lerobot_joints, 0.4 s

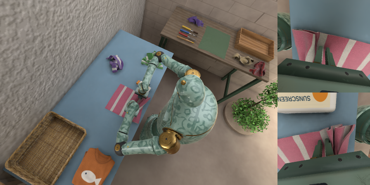R joints 86 29 -105 119 96 -93 32, 368 -91 15, 0 0 -100, -100 0 0, 11. L joints 63 31 -80 119 98 -118 33, 372 92 16, 0 -1 -100, 100 0 0, 11. Torso joints 275. Base. Camera 295 417 1148, 8 -43 -90, -90 -42 12
{"right_j1.pos": 86.3, "right_j2.pos": 29.3, "right_j3.pos": -105.2, "right_j4.pos": 119.1, "right_j5.pos": 95.8, "right_j6.pos": -92.6, "right_j7.pos": 31.8, "right_grip.pos": 10, "left_j1.pos": 63.5, "left_j2.pos": 30.8, "left_j3.pos": -79.8, "left_j4.pos": 118.7, "left_j5.pos": 97.7, "left_j6.pos": -117.9, "left_j7.pos": 33.0, "left_grip.pos": 10, "t1.pos": 274.6, "forward.pos": 0.0, "left.pos": 0.0, "turn_left.pos": 0.0}

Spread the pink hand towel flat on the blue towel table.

{"right_j1.pos": 89.0, "right_j2.pos": 30.2, "right_j3.pos": -104.3, "right_j4.pos": 119.6, "right_j5.pos": 99.9, "right_j6.pos": -93.6, "right_j7.pos": 30.7, "right_grip.pos": 20, "left_j1.pos": 66.5, "left_j2.pos": 31.6, "left_j3.pos": -79.3, "left_j4.pos": 119.4, "left_j5.pos": 101.6, "left_j6.pos": -118.9, "left_j7.pos": 33.7, "left_grip.pos": 20, "t1.pos": 274.4, "forward.pos": -0.2, "left.pos": 0.3, "turn_left.pos": 0.0}
